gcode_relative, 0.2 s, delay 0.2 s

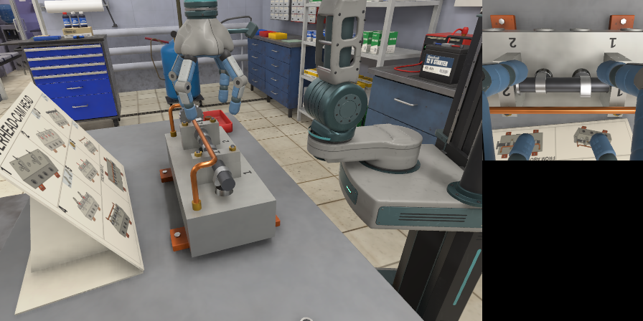R 504 143 232, 0 0 -100, 38 92 0, 99, tips 0 -60 158, 59 0 158, 0 59 157, -59 0 157. Base. Camera 386 738 413, 8 -88 -47, -100 -8 -3

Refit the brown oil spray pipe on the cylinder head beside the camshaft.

G91 G1 X-6.0 Y-3.1 Z1.6 A0.0 B0.0 C0.0 S100.9
